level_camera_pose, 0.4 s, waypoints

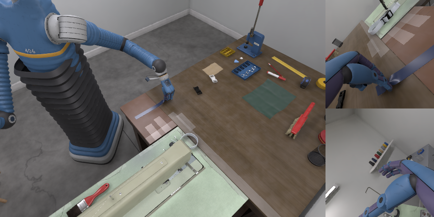R -884 445 147, 78 -17 -61, -61 1 -79, 116, tips 15 -27 139, 23 111 142, 6 111 142, -11 112 137. L -13 992 842, -3 100 -2, -60 0 80, 0, tips 16 -23 145, 17 -37 139, 6 -37 73, -9 -34 59. Camera 1794, -3 79 61, 100 4 0
R279611287578483439439501421116t500500500i500500500m500500500r500500500 L497748460497600498440500580000t500500500i500500500m500500500r500500500

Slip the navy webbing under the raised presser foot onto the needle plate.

R278611287578483439439501421116 L496731455487599491440500580000t501466496i505524485m500500496r500498499
